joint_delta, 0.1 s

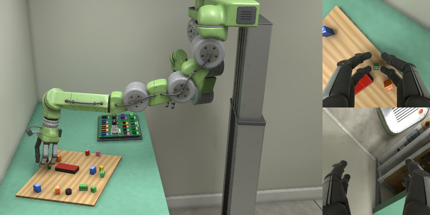R joints 66 -32 43 107 108 162 -19, 189 -438 44, 0 0 -100, 50 87 0, 126, tips 18 -74 147, 18 74 147, -18 74 147, -18 -74 147. L joints 4 33 31 30 142 98 -86, 697 281 47, 20 16 -97, 62 -78 0, 20, tips 18 18 147, 18 -18 147, -18 -19 146, -18 18 146. Torso joints 721. Base. Camera 182 1585 805, 4 -93 -37, -100 -5 2

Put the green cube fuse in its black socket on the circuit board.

L500503485499508481508487t500495499i500506498m500506499r500494499 B500500500
